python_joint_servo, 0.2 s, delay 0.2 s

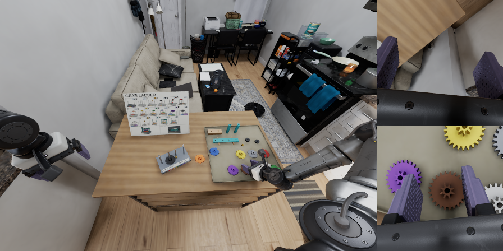R joints 51 98 -125 130 -39 -50 -52, 218 -488 67, 68 -18 -71, -25 -97 0, 50. L joints 96 29 -86 85 95 -97 56, 585 137 376, 0 0 -100, 0 100 0, 94. Torso joints 465. Base. Head -40 50. Camera 219 -50 750, 49 -41 -77, -64 -77 0
right.servo_j([0.886, 1.702, -2.184, 2.262, -0.673, -0.873, -0.902])
right.gripper.move(0.050)
left.servo_j([1.683, 0.505, -1.503, 1.479, 1.659, -1.701, 0.984])
left.gripper.move(0.094)
torso.move(0.465)
base.move(0.000, 0.000, 0.000)
head.move(-0.697, 0.872)

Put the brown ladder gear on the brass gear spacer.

right.servo_j([0.881, 1.708, -2.188, 2.255, -0.688, -0.867, -0.889])
head.move(-0.696, 0.872)
